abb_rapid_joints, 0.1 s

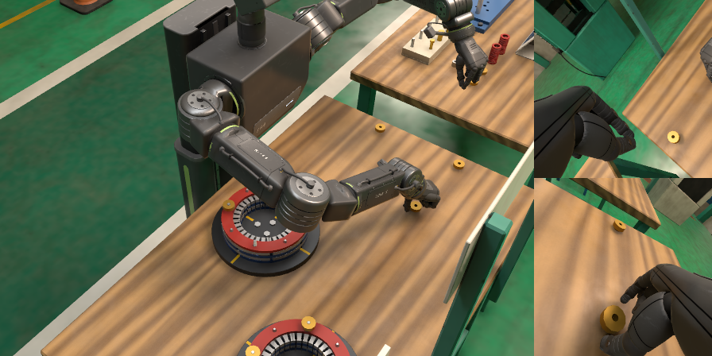R joints 83 12 -105 87 76 -37 20, 490 116 20, -7 4 -100, 46 89 0, 29, tips 12 11 104, 12 68 106, 5 37 62, -8 34 55, -18 33 50. L joints 141 88 -124 118 91 -68 14, 452 359 238, 0 0 -100, -95 30 -1, 0, tips 12 -35 104, 15 -44 106, 5 -37 57, -8 -34 51, -18 -34 46. Torso joints 712. Base. Camera 801 -908 1172, -42 54 -72, 79 61 -1
T_ROB_R: MoveAbsJ [83.4,12.3,-104.5,87.0,76.4,-37.0,20.2], vmax, fine, tool0;
T_ROB_R: g_MoveTo 29.3;
T_ROB_R: Set_thumb [12.1,10.7,104.4];
T_ROB_R: Set_index [12.3,68.3,105.6];
T_ROB_R: Set_middle [5.3,36.9,62.1];
T_ROB_R: Set_ring [-8.2,33.5,55.4];
T_ROB_R: Set_little [-17.8,32.9,49.7];
T_ROB_L: MoveAbsJ [141.0,88.3,-123.8,118.0,90.9,-68.0,13.7], vmax, fine, tool0;
T_ROB_L: g_MoveTo 0.0;
T_ROB_L: Set_thumb [12.4,-34.9,104.0];
T_ROB_L: Set_index [14.9,-44.0,105.7];
T_ROB_L: Set_middle [5.5,-36.9,57.3];
T_ROB_L: Set_ring [-8.3,-34.5,50.9];
T_ROB_L: Set_little [-17.8,-33.8,45.9];
Set_torso [712.5];
Set_base [0.0,0.0,0.0];

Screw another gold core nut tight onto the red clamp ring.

T_ROB_R: MoveAbsJ [85.3,11.7,-105.9,89.9,68.4,-38.4,27.1], vmax, fine, tool0;
T_ROB_R: g_MoveTo 29.5;
T_ROB_R: Set_thumb [12.2,9.9,104.4];
T_ROB_R: Set_index [12.4,68.5,105.6];
T_ROB_R: Set_middle [5.3,36.9,61.9];
T_ROB_R: Set_ring [-8.2,33.6,55.0];
T_ROB_R: Set_little [-17.6,33.0,49.7];
T_ROB_L: MoveAbsJ [141.0,88.2,-123.8,118.0,90.9,-68.0,13.7], vmax, fine, tool0;
T_ROB_L: Set_thumb [12.5,-38.0,103.0];
T_ROB_L: Set_index [15.2,-40.8,104.7];
T_ROB_L: Set_middle [5.4,-36.9,57.8];
T_ROB_L: Set_ring [-8.4,-34.1,51.1];
T_ROB_L: Set_little [-17.5,-33.8,45.9];
